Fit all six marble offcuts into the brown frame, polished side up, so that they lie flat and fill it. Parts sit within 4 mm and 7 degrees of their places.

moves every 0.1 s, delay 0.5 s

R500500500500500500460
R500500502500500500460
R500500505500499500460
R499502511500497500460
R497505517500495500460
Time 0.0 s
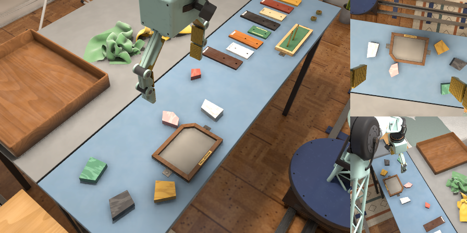C551 R502629385500600500439500420176e599480407

R496517522500494500460
R496533525500493500460
R496552526500493500460
R496565526500493500460
R497573525500493501472
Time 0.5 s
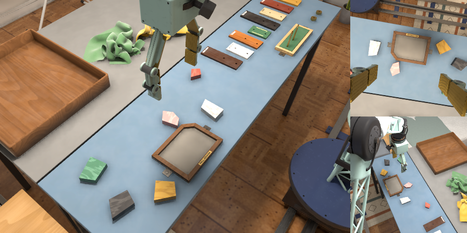C551 R502629388500600500442500419136e599480408

R497575523501494501500
R498568519501495502500
R498559513501496502500
R499543508
R499528504
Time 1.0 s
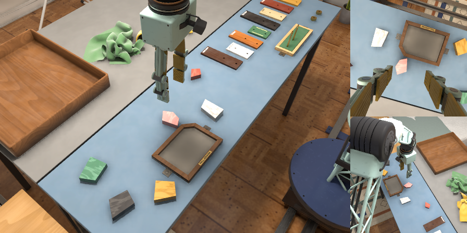C551 R500653401501600499452500412070e588489413

R500514501
R500505500500500501500
hold
hold
R500501500
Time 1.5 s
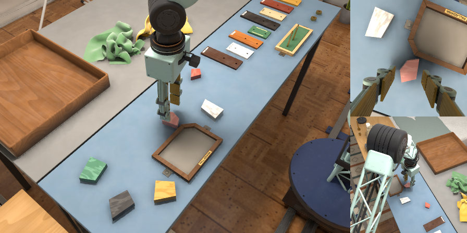C551 R499683409501600500459501409063e573506417

R500505500
R500508499
R500511499
R500511500
R500508500
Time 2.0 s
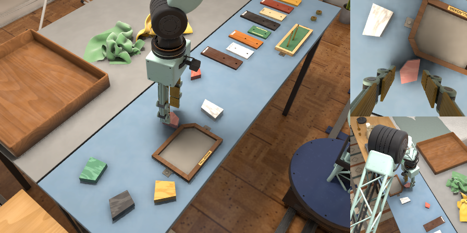C551 R499685409500600500459500409063e571508417

R500505500
hold
hold
hold
R500500500500500500482
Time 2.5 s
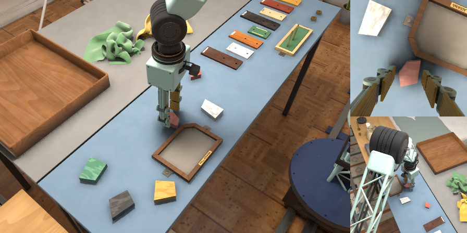C551 R499690409500600500459500409063e569511416

hold
hold
hold
hold
hold
hold
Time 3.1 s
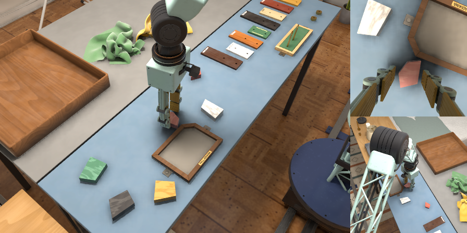C551 R499691409500600500459500409062e569511416

hold
R500495500
R501489500500499500500
R502481499500497500500
R503477496500493500500
R508478491500483500500
R514484486500472500500
R518492481500462500500
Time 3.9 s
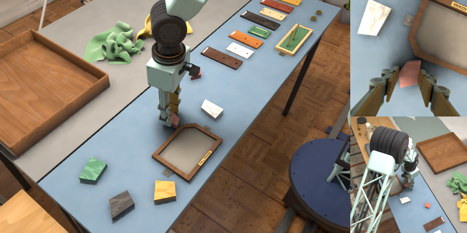C551 R499690409500600500459500409047e569511416

R522497478500456499500
R521502478500456499500
R519505480500460499500
R516509485500468499500
R511511489500478499500
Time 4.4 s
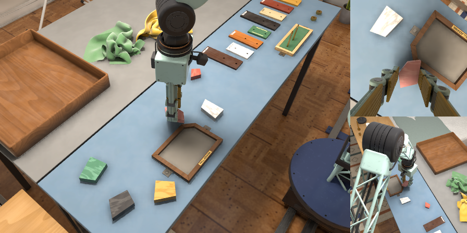C551 R503680404499600500488500401047e575503414

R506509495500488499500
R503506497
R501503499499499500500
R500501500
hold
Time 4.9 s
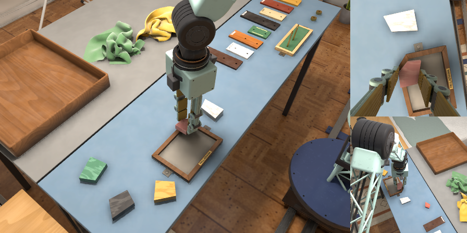C551 R512683394500600501555501417047e578501407

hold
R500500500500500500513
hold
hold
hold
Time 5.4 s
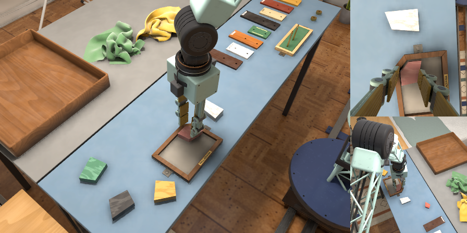C551 R514685393500600500561500421045e577502406

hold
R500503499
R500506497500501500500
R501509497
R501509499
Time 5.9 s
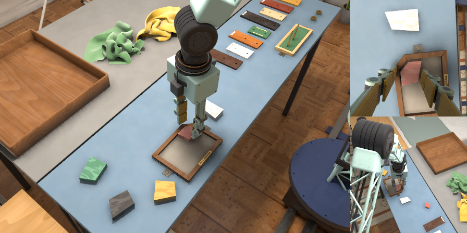C551 R514685393500600500561500421058e577502406

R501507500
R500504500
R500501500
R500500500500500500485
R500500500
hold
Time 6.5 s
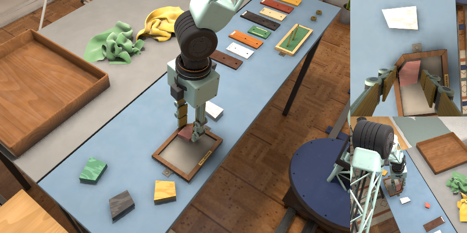C551 R514688393500600500560500420058e576504405

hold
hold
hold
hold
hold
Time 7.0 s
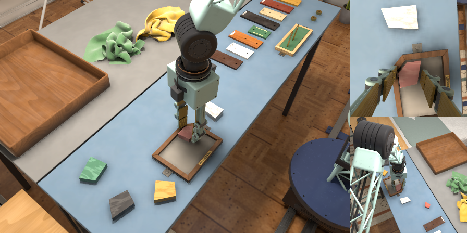C551 R514689393500600500560500420053e575505405

R500500501
R499500504
R499499505
R499500504
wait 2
R500500500501499500514
R500500500500499500511
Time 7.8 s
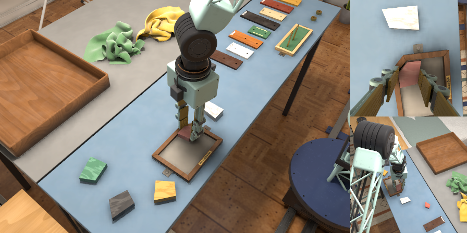C551 R514689394500600500560500420046e575505405

R500500500500500500500
hold
hold
hold
hold
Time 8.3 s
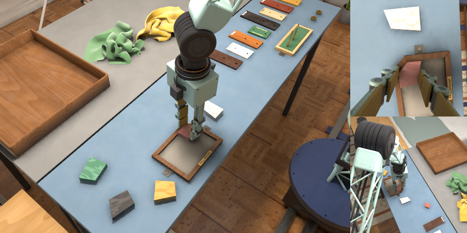C551 R513689394500600500561500421046e575505406

hold
R500495500
R500490501
R500483504500498500500
R501481510500496500494
R503482525500491500500
R505486541500486500500
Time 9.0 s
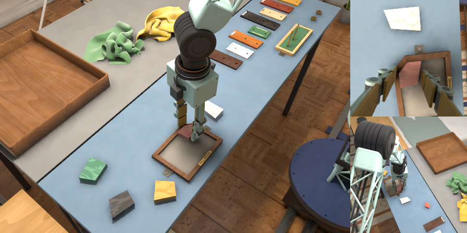C551 R513689394500600500561500421058e575505406

R506494557500480499500
R507498566500477499500
R508500571500475499500
R509500571501475500500
R508500570501475500500
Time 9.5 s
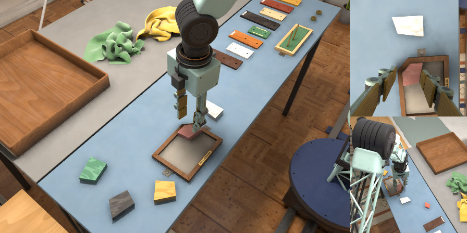C551 R514681399499600500566501425054e579499410

R508501570502475500500
R508504566502477500500
R507507558502479500500
R505510544502484500500
R503512530502489499500
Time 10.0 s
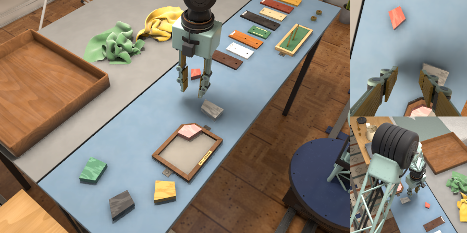C551 R518680432500600498591500458052e581495432

R502510515
R500508506503498500500
hold
R500501499
hold
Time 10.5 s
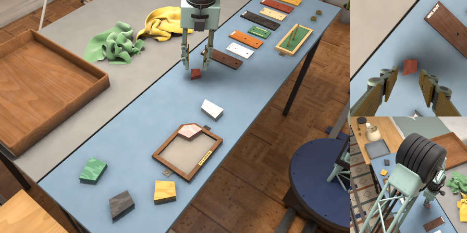C551 R522682463500600498600500496052e582496453

hold
R500504500
R500509500
R500512500
R500512500
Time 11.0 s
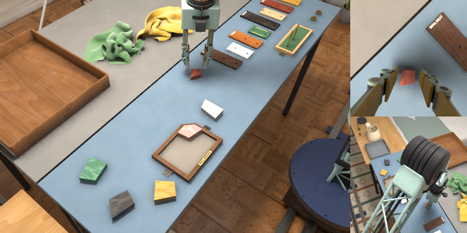C551 R523685467500600500600500501052e581498455

R500508500
R500505500
hold
R500501500500500500482
hold
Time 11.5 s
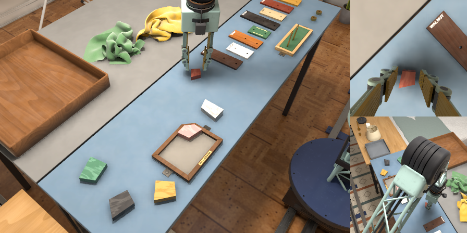C551 R523688467500600500600500501052e579500455

hold
hold
hold
hold
hold
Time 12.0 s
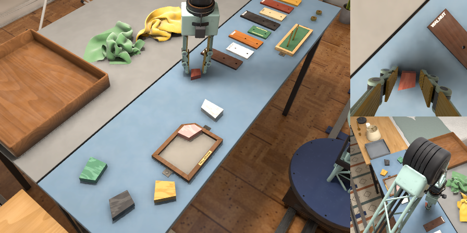C551 R523691467500600500600500501052e577502456

hold
R500494500
R500488500
R500481497500503500500
R500478491500506500500
R498480476500514500500
R497485463500523500500
R496493452500529499500
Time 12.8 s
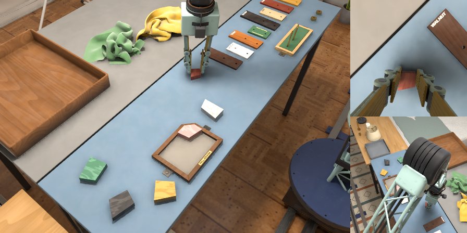C551 R523691467500600500600500501036e578502456

R496497448499531499500
R495499446499533500500
R495500447499533500500
R495500447499533500500
R495500446499533500500
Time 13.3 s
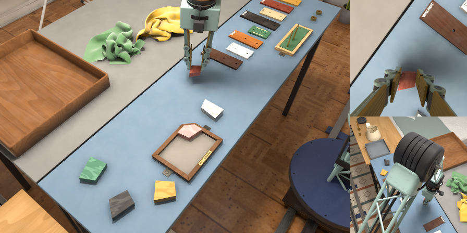C551 R522681458499600500598501481036e583495449

R496500446498533500500
R497500446498533500500
R496500447498533500500
R496500446499533501500
R496501445499534501500
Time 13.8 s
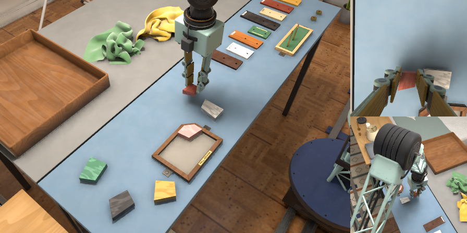C551 R519680431500600501571501430036e581495430

R496500444498534501500
R495499444498534500500
R495500445498534500500
R495503445498534500500
R496506448499532501500
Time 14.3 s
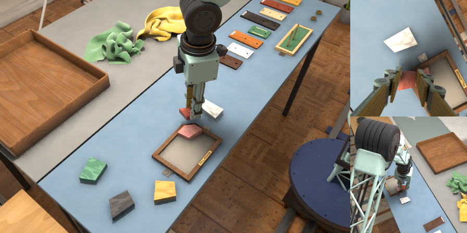C551 R517680403500600501518501402036e581497412

R497509458499526501500
R498510469498519501500
R498510484498510501500
R499507493498504501500
R500504499
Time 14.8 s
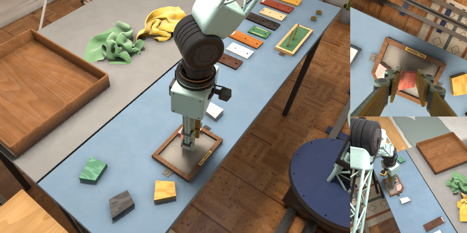C551 R514681374501600501457501410036e581501394

hold
hold
R500499501
hold
hold
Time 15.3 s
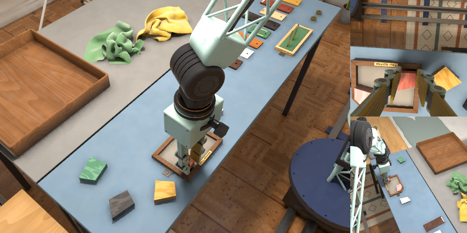C551 R513685360500600501432501426036e580506384

hold
R500502500
R500503500
R500505500
R500504500
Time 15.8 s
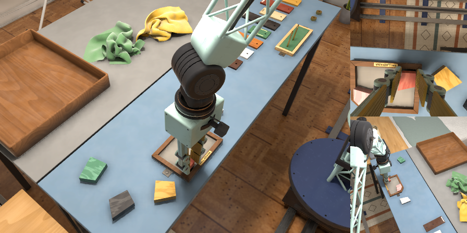C551 R513686360500600500432500426036e580506385

R500505499
R501505498
R501505498
R501504498
R500502499
R500501500
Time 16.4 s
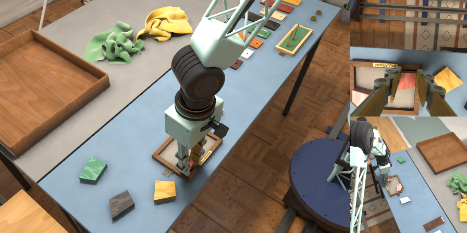C551 R513687360500600500432500426036e579507385

hold
hold
R500500500500500500511
hold
hold
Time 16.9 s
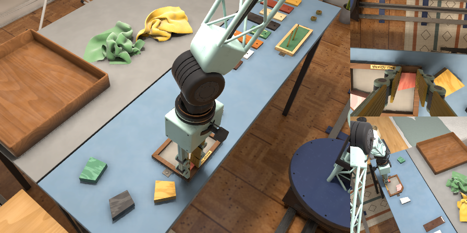C551 R513690360500600500432500426036e578509384

hold
hold
hold
R500495500
R499490500
R497483498500497500500
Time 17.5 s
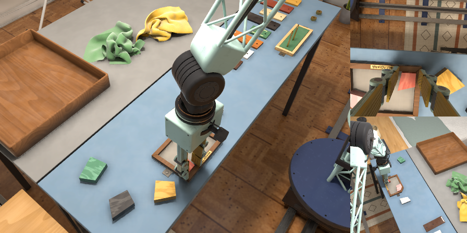C551 R513690360500600500432500426047e578509384

R492481496500493499518
R481482490500484499500
R469487483500474500500
R458494477500464500500
R451499474500459500500
R447502472500456500500
R448502471500456501500
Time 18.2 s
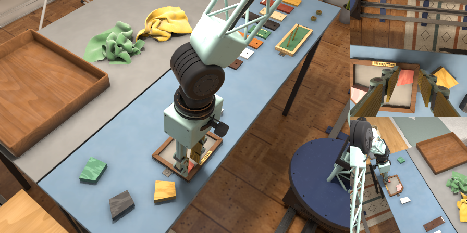C551 R512684359500600500436500423047e580506385

R450504473499458502500
R453508475498461502500
R463512480498469502500
R473513484499478503500
R485511491499488503500
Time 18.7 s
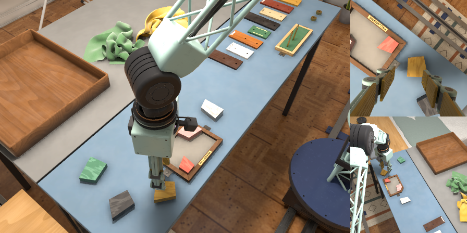C551 R490680348502600501494501400065e573518380

R493509496499495503500
R498505499
hold
hold
hold
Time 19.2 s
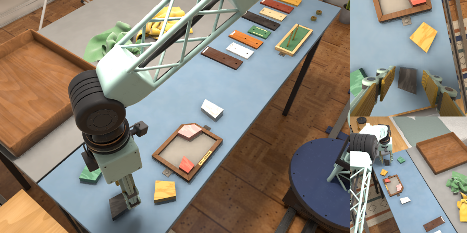C551 R470683337503600501552499415065e563540374

R500504500
R500509500
R500512500
R500511500
R500509500
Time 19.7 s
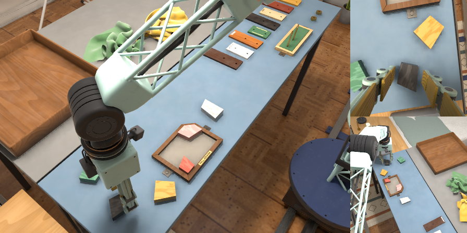C551 R468686336500600500556500417065e562541374

R500506500
hold
R500500500
R500500500500500500482
hold
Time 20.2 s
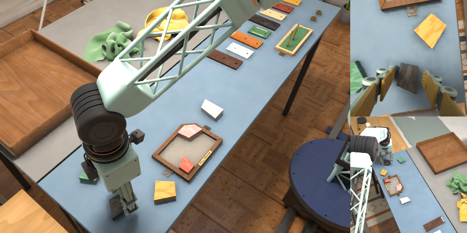C551 R468689336500600500556500417065e561544373

hold
hold
hold
hold
hold
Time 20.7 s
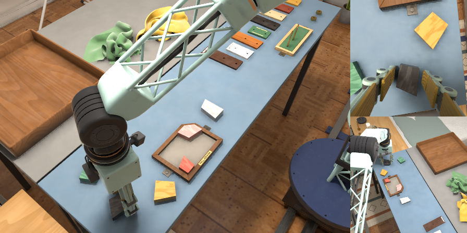C551 R468691336500600500556500417064e561544373

hold
R500495500
R500489500
R503481502500501500500
R507477506500504500500
R517478514500510500500
R527482523500516500500
R538491532500521499500
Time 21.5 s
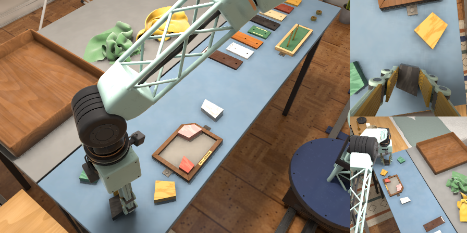C551 R468690336500600500556500417049e561544373

R544496537500525499500
R547499539500527498500
R548499540500528498500
R547499540501528498500
R547499540501528497500
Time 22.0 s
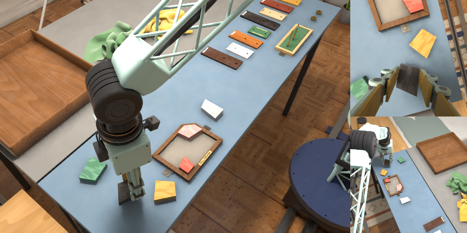C551 R476681343499600500541500409049e566530377

R547499539501527497500
R547500539501527497500
R544501537501525497500
R538503533501522497500
R529505525501517497500
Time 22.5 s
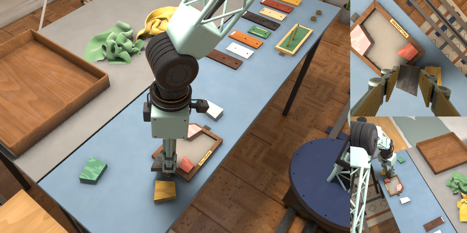C551 R501680363498600499493499400049e576509387

R520505517501512498500
R510505509501506498500
R504504503501502498500
R501502500
hold
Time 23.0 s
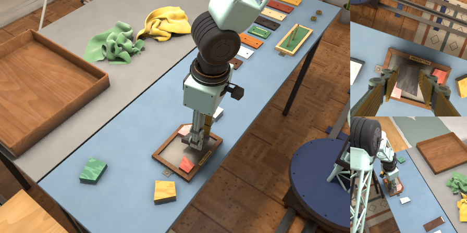C551 R523681381498600499451498413049e584497397

R499500500501500499500
hold
hold
hold
R500501500
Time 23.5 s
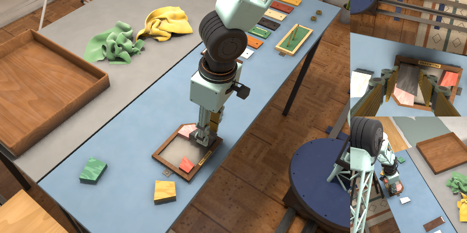C551 R527683384500600499444499417049e584496399

R500503499
R500504499
R500504500
R500504500
R500504500
R500504500
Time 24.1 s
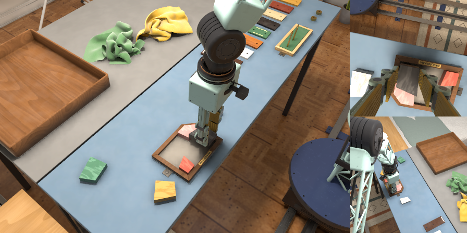C551 R527683384501600500443500418049e584496399

R500504500
R500505501
R501505501
R502505502500501501500
R502504502
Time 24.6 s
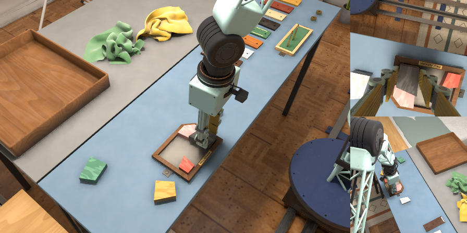C551 R527686384501600500443501418049e582498399

R501503502
hold
hold
hold
R500501500500500500511
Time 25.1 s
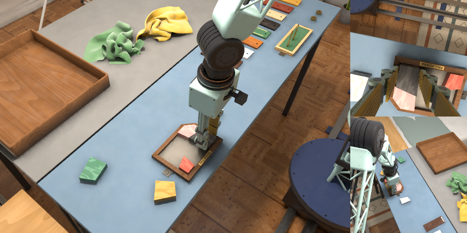C551 R527689384500600500443500418049e581500398

hold
hold
hold
hold
hold
hold
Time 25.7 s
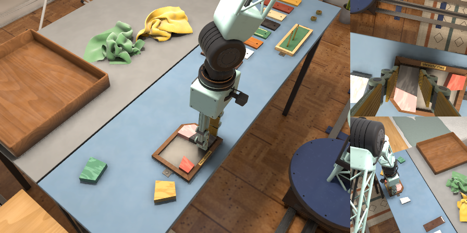C551 R528689385500600500443500418049e581500399

hold
R500495500
R501489500
R501483503
R501481508500501500505
R501482520500503499500
R503486533500504499500
R504493545500506499500
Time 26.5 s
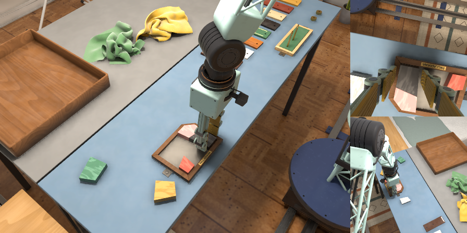C551 R528689385500600500443500418060e581500399

R506498552500507500497
R506504552500507500500
R505507547501506500500
R504510535501504499500
R502511523502503499500
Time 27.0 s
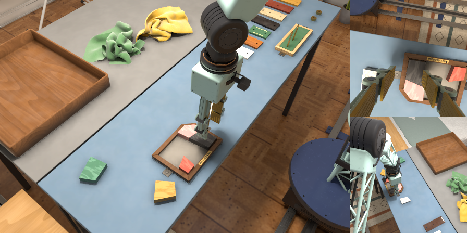C551 R529681393500600500440500420065e585493405

R501510513
R501507504
R500503501
hold
R500500500
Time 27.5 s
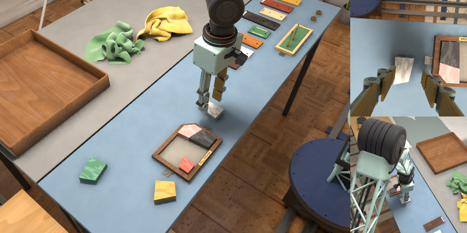C551 R532682417500600498432499427062e584492422

hold
R500501499
R500504500
R500508500
R500511500
